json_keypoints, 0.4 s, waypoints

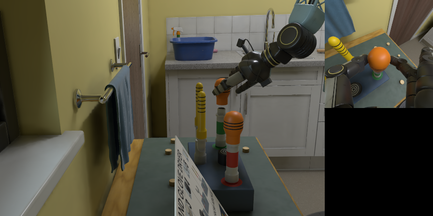R 640 -39 297, 50 -64 -59, -79 -62 0, 44, tips 0 -35 175, 30 107 171, 0 32 177, -30 95 176. Camera 1135 987 577, -25 -92 -29, -96 27 -3
{"arm": {"points": [580.0, 37.0, 368.1, 665.0, -19.5, 297.3, 614.3, -59.1, 297.2], "thumb": [0.0, -35.1, 174.8], "index": [30.3, 106.6, 171.2], "middle": [0.0, 32.5, 177.0], "ring": [-30.3, 94.7, 176.0]}}

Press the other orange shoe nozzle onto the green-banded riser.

{"arm": {"points": [580.9, 36.3, 353.4, 660.2, -26.0, 283.9, 621.3, -56.4, 284.2], "thumb": [0.0, -5.7, 165.0], "index": [30.3, 108.1, 170.5], "middle": [0.0, -11.7, 158.0], "ring": [-30.3, 94.3, 176.2]}}
